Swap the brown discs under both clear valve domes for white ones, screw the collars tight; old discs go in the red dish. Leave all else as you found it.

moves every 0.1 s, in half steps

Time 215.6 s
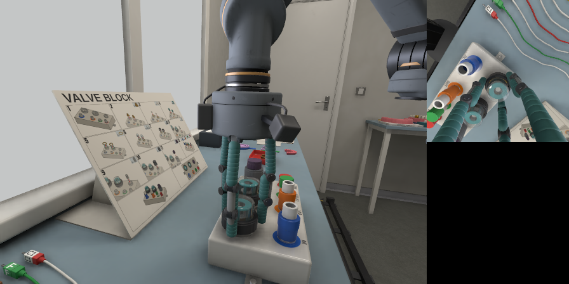C513 R512547330500600500458500409057e553434344

hold
R500500500500500500510
R500500500500500500509
hold
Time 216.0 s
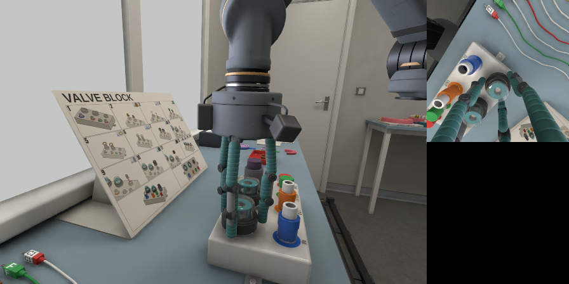C513 R512547330500600500458500409065e553434344

hold
R500498500
R500490500500498500500
R500482500500496500500
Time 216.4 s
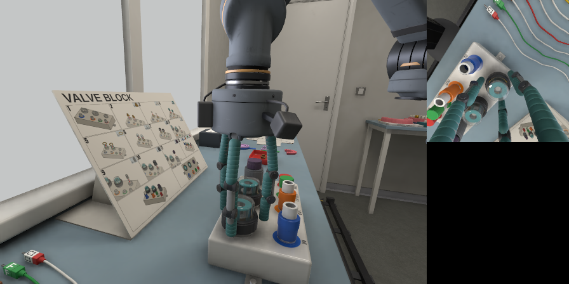C513 R512545330500600500459500409066e553433344

R500480500500496500500
R500482500500496500500
R498488500
hold
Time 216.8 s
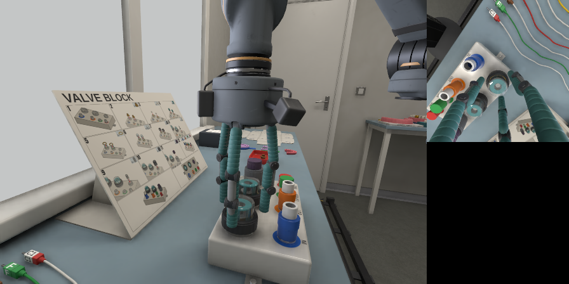C513 R512542330500600500461500408066e555431345

hold
hold
R500500498500500500467
hold
hold
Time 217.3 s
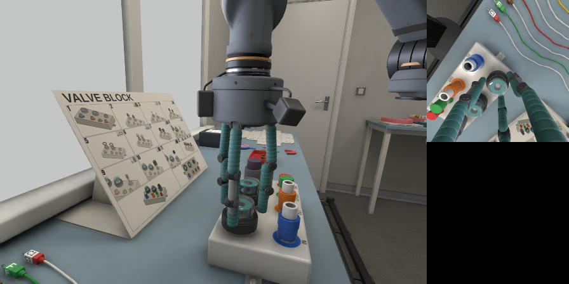C513 R512542330500600500461500408056e555431345

hold
hold
hold
R500496500
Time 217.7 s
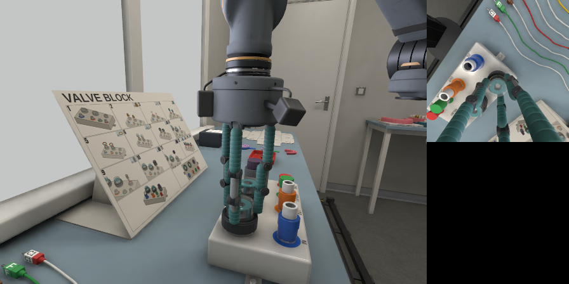C513 R512542330500600500461500408044e555431344

R500492500500506500500
R500492500502530500500
R500492500502556500500
R500492500502570500500
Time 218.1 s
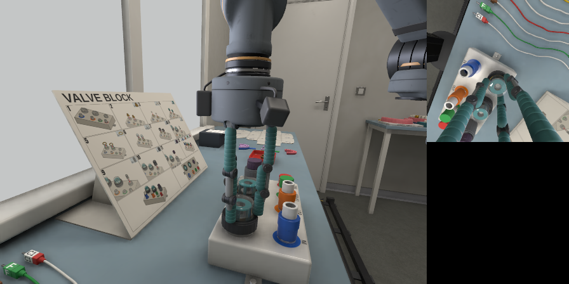C513 R512542330500600500438500422043e555431344

R500492500502574500500
R500492500502574500500
R500492500502568500500
R500492500502546500500
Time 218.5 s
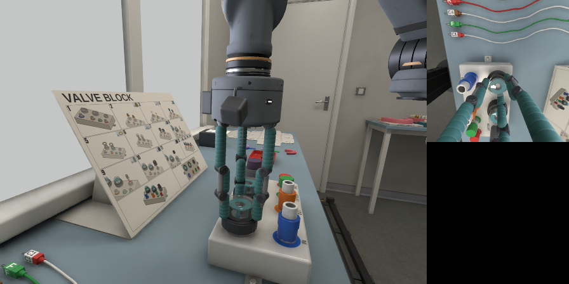C513 R512542330500600500409500459043e555430344

hold
R500492500500510500500
hold
hold
R500496500
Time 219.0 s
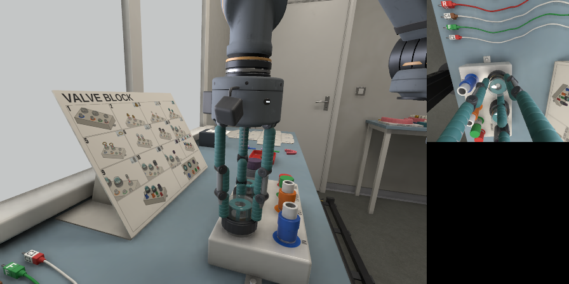C513 R512542330500600500408500462043e555430343

R500500500
R500500500500500500500
R500500500500492500500
R500500500500482500500
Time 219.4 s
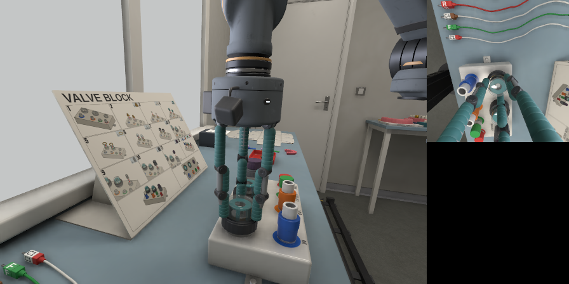C513 R512542330500600500408500462043e554430343

R500500500500470500500
R500500500500460500500
R500500500500456500500
R500500500500454500500
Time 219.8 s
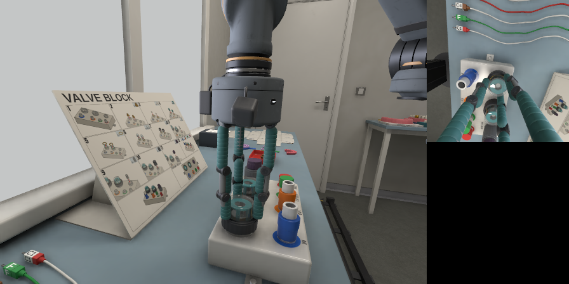C513 R512542330500600500419500441043e554431343

R500500500500456500500
R500500500498458500500e502504508
R500500500498458500500
R500500500500460500500
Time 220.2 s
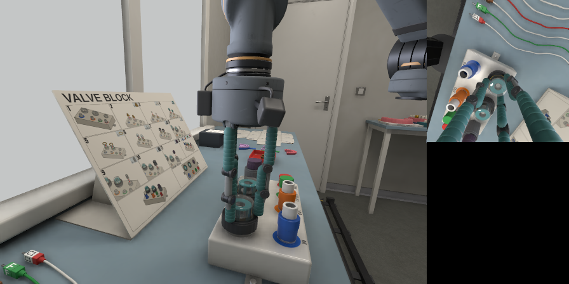C513 R512542330500600500441500419043e555431344

R500502498500460500500
R500502500498460500500
R500500500498462500500
R500500500498476500500
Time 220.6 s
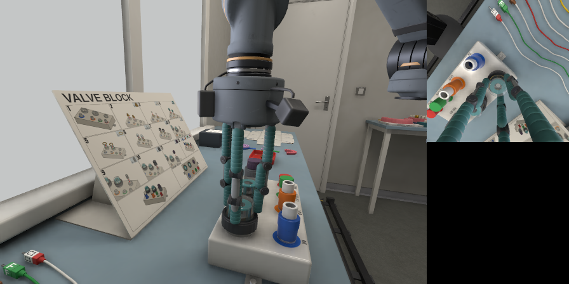C513 R512542330500600500467500406043e555431345

hold
R500502498500498500500
hold
hold
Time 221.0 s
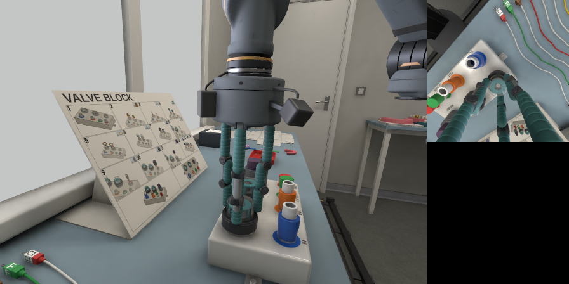C513 R512542330500600501471500404043e555431344

R500500500498500500525
hold
hold
hold
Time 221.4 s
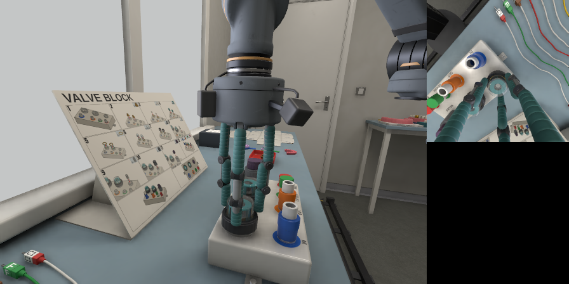C513 R512542330500600500471500404054e555431345

R500500500
hold
R500502500
R500510500
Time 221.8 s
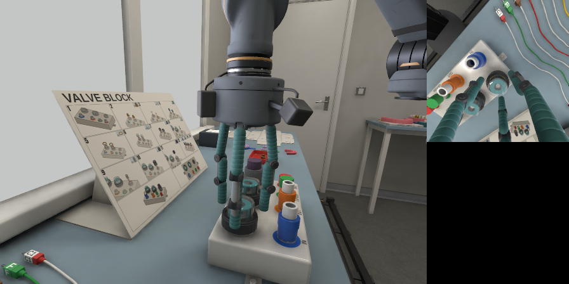C513 R512542330500600500471500404068e555431345

R500518500
R500520500
R500518500
R500512500
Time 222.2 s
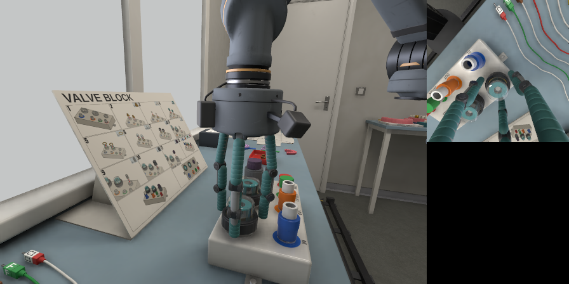C513 R512546330500600500471500404068e553433344

R500504500
hold
hold
R500500500500500500480
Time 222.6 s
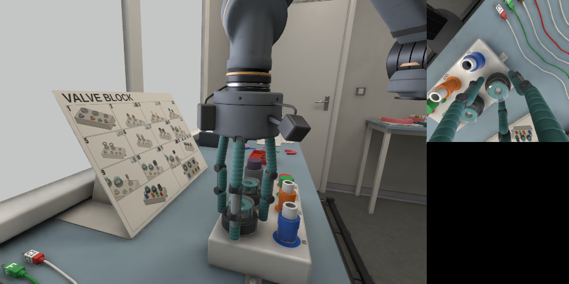C513 R512547330500600500471500404068e553434344

hold
hold
hold
R500500500500502500500
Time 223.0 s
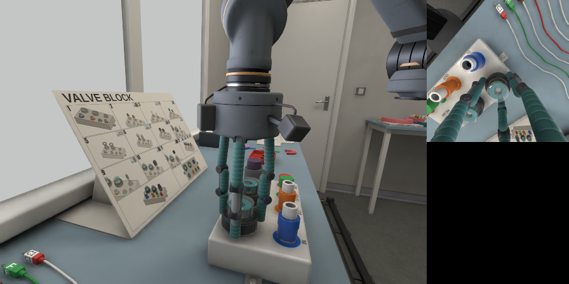C513 R512547330500600500471500404058e553434344

R500500500500496500500
R500500500500466500500
R500500500500434500500
R500500500500418500500
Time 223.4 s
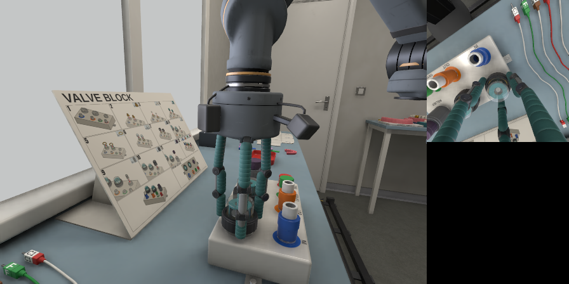C513 R512547330500600500497500400058e553434344

R500500500500416500500
R500500500500434500500
hold
hold
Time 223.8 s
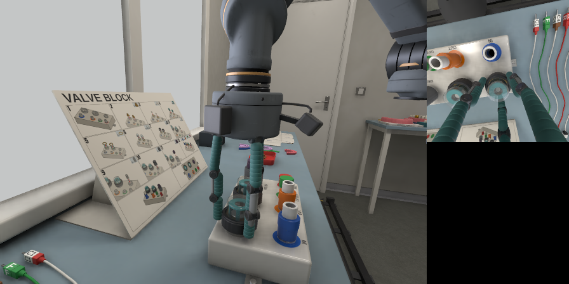C513 R512547330500600500527500404057e553434345

hold
R500500498500522500500
R500500498500556500500
R500500498500584500500
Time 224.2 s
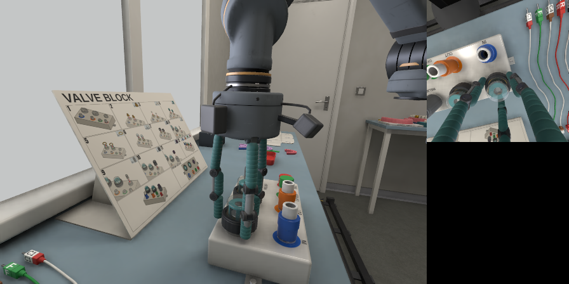C513 R512547330500600500506500400058e553434344

R500500500500594498500
R500500500500592500500
R500500498500586500500
R500500500500562500500
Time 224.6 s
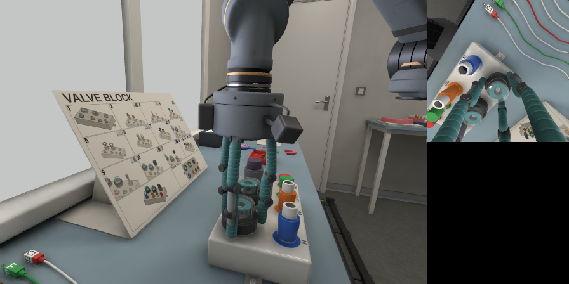C513 R512547330500600500452500412058e553434343

R500500500498532498500
hold
R500500498500512500500
hold
hold
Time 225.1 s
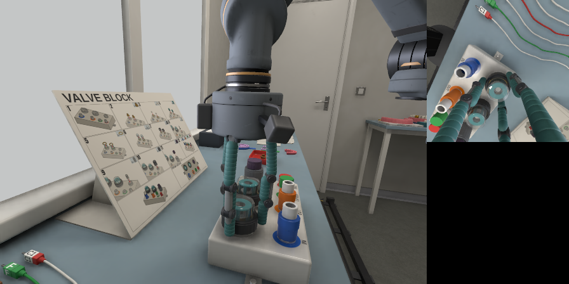C513 R512547330500600500449500414057e553433343

R500500500500494500500
R500500500500478500500
R500500500500476500500
hold
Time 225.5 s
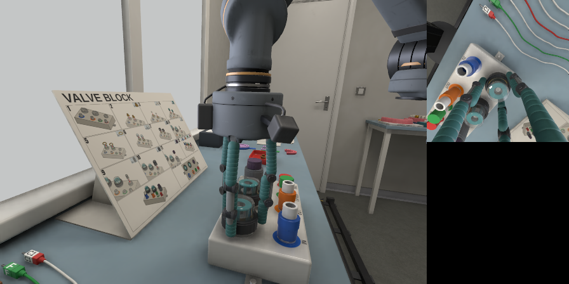C513 R512547330500600500454500411057e553433344

hold
R500500500500490500510
R500500500500490500509
hold
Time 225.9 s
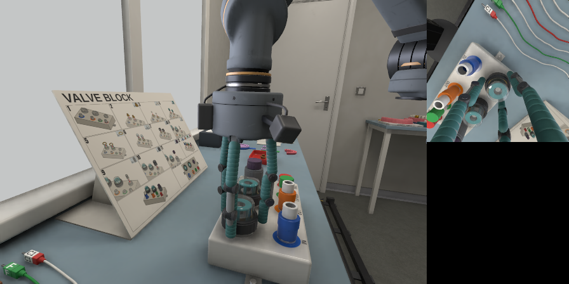C513 R512547330500600500457500410066e553433343

R500500500
R500498500
R500492500500494500500
R500482500500488500500
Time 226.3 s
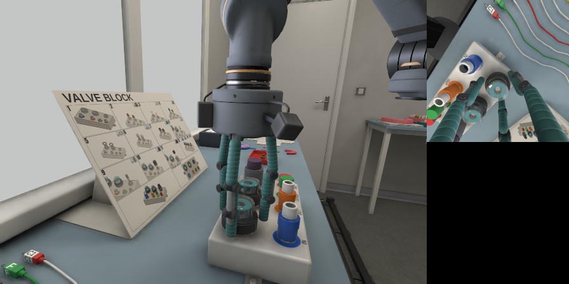C513 R512545330500600500461500408066e553433344

R500478500500486500500
R500480500498488500500
R500488500
hold
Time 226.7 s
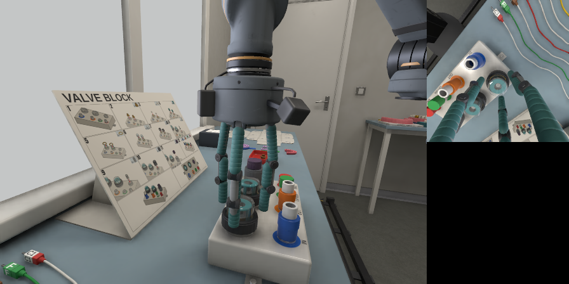C513 R512542330500600499467499406066e555431345

hold
R500500498502500500467
hold
hold
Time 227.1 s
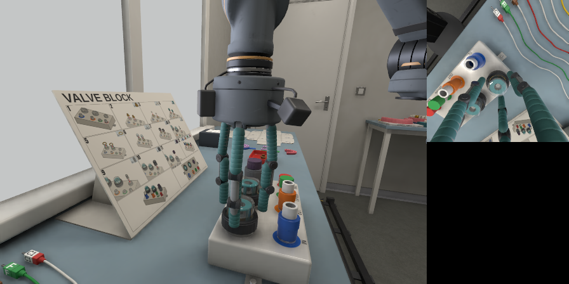C513 R512542330500600500467500406059e555431344

hold
hold
hold
R500502500
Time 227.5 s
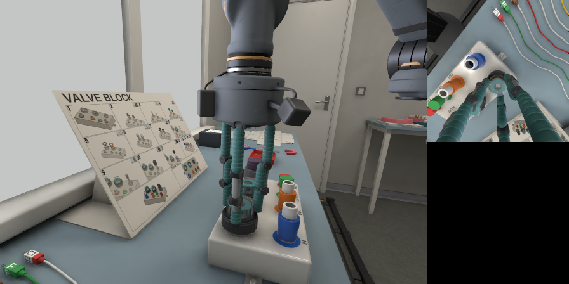C513 R512542330500600500467500406044e555431344

hold
R500502500500496500500
R500502500500488500500
R500502500498478498500
